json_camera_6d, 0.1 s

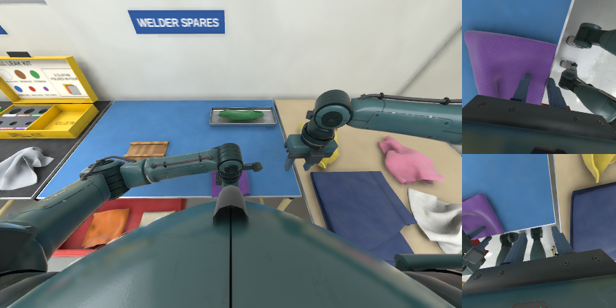R 204 39 477, 0 62 79, 100 -3 2, 50. L -1 133 559, 1 59 81, 1 81 -59, 34. Base. Head 0 52. Camera 1335, 0 -62 -78
{"right": {"position": [0.204, 0.039, 0.477], "rotation": [-0.033, -0.786, 0.617, 0.999, -0.026, 0.021], "gripper": 0.050}, "left": {"position": [-0.001, 0.133, 0.559], "rotation": [1.000, -0.011, -0.003, 0.007, 0.807, -0.590], "gripper": 0.034}, "base": [0.000, 0.000, 0.000], "head": [-0.001, 0.902]}

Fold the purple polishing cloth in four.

{"right": {"position": [0.204, 0.039, 0.477], "rotation": [-0.033, -0.786, 0.617, 0.999, -0.026, 0.020], "gripper": 0.050}, "left": {"position": [-0.001, 0.134, 0.563], "rotation": [1.000, -0.010, -0.003, 0.006, 0.795, -0.607], "gripper": 0.024}, "base": [0.000, 0.000, 0.000], "head": [0.000, 0.901]}
